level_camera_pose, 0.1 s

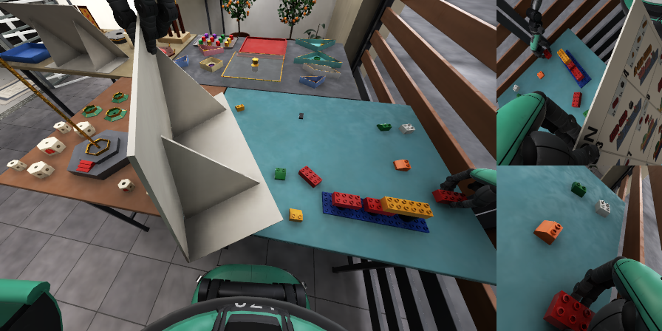R 550 423 189, 0 100 0, 20 0 98, 26, tips 15 25 124, 23 65 125, 7 65 125, -10 43 56, -22 42 51. L -126 74 250, -16 99 5, -94 -17 29, 0, tips 25 -41 124, 23 -54 127, 5 -43 120, -10 -43 56, -22 -42 51. Base. Head 3 44. Camera 1225, -1 82 57, 100 1 0
R637606297500600500520500598026t500500500i500500500m500500500r500500500l500500500 L468519313484599505406483529000t500500500i500500500m500500500r500500500l500500500 B500500500 E500500

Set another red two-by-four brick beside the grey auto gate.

R637608297500600499520501598011t502529490i498485495m499485493 L468518313t483474487i497513495m499509493l501501501
